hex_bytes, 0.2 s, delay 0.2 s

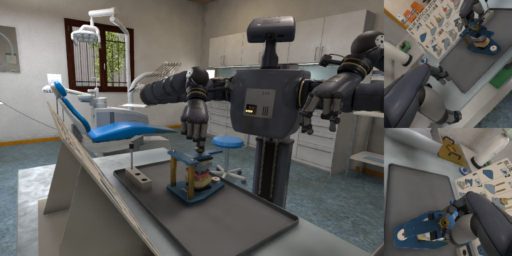R 29 187 655, 0 100 -1, -3 -1 -100, 9, tips 12 29 124, 19 63 125, 7 45 69, -10 41 63, -22 41 56. L 319 103 567, 0 100 0, 93 0 36, 68, tips 15 -5 125, 24 -88 125, 6 -88 126, -10 -40 66, -22 -39 59. Camera 330, 1 20 98, 100 -3 0

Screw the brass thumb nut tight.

800800800800800800D737E975382B7EE8A782D80080080080080080080080080080080080080080080049F800800800800800800800800800800800800800800800
